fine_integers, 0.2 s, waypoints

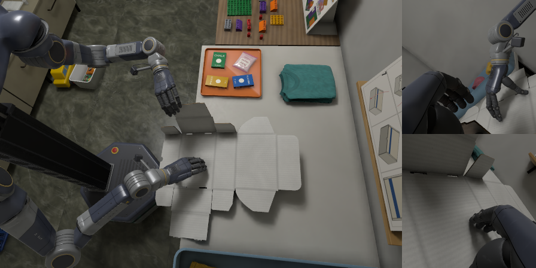R 515 -43 15, 28 6 -96, 74 63 25, 96, tips 14 -17 119, 21 106 124, 4 106 126, -13 107 122, -28 104 102. L 447 151 154, 39 -54 -75, -11 78 -62, 45, tips 15 -17 124, 21 -77 125, 4 -77 125, -12 -77 122, -28 -80 109. Base. Camera 654 -251 901, -11 38 -92, 99 9 -8
51506,-4264,1518,12380,26257,2483,9600,1431,-1696,11939,2107,10583,12400,382,10637,12571,-1256,10698,12191,-2770,10446,10212,44695,15082,15426,-3335,26321,-8848,4506,1457,-1667,12431,2096,-7682,12515,415,-7664,12486,-1239,-7731,12172,-2759,-7959,10909,0,0,0

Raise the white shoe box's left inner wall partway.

51630,-4544,541,12439,26266,2449,9600,1535,-1594,11993,2101,10586,12398,326,10217,12612,-1247,10629,12175,-2764,10467,10195,44740,18134,15978,-3347,26301,-8908,4302,1520,-1901,12426,2094,-7696,12517,416,-7678,12490,-1240,-7716,12169,-2749,-7978,10931,-14,0,-1
